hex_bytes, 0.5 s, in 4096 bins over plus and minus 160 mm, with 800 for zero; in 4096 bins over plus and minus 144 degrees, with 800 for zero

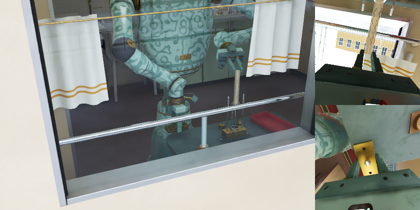R 58 731 1420, 1 100 0, 34 0 -94, 44. L 312 460 1396, 14 35 -93, 99 0 15, 21. Base. Camera 778, -2 40 92, 100 4 0

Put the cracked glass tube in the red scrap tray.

800800800800800800B207C6AEF80C7D5868653D77800800800
